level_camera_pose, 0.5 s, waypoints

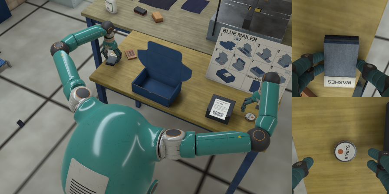R 534 1117 832, -1 100 0, -87 -1 48, 94, tips 0 -56 146, 12 55 147, -12 55 147. L -224 1158 1288, 0 100 1, -95 0 32, 53, tips 0 36 145, 12 -35 147, -12 -35 146. Base. Camera 1976, -1 77 64, 100 1 0
R633779458499600500413499548094t500500500i500500500m500500500 L444790572500600501405500532053t500500500i500500500m500500500 B500500500

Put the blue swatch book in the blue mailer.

R633779458499600500413499548095 L451776563500600501406500535038t500488498i500510499m500509499
